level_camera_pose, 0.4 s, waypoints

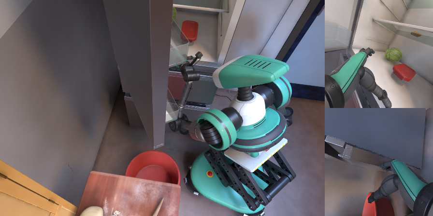R 406 1457 806, -96 -13 -26, -29 31 91, 96, tips 15 -12 123, 21 106 124, 4 106 125, -13 107 122, -28 104 102. L 121 850 940, 26 38 89, 89 27 -38, 96, tips 15 36 106, 21 -130 107, 4 -130 108, -13 -131 104, -31 -125 83. Camera 1809, 2 83 55, 100 -2 0
R601864452404487474471531591096t500500500i500500500m500500500r500500500l500500500 L530713485526538589589527462096t500500500i500500500m500500500r500500500l500500500

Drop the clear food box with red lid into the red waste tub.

R602864451404487474471531591096 L538713499518547587595516472096t500488510i499508507m500508506r500510508l502508509
